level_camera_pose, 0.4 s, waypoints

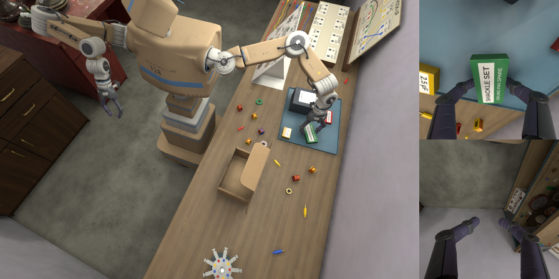R -482 829 543, -3 91 -42, 94 -11 -32, 35, tips 0 -26 146, 0 25 147. L 494 964 504, 2 97 -25, 100 0 9, 49, tips 0 35 146, 0 -31 146. Base. Camera 1785, -2 90 44, 100 3 0
R379707386497591458594489468035t500500500i500500500 L624741376502597475600500509049t500500500i500500500 B500500500

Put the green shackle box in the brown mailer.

Rt500501500 L614732373504597476599500515034t500489498i500516496
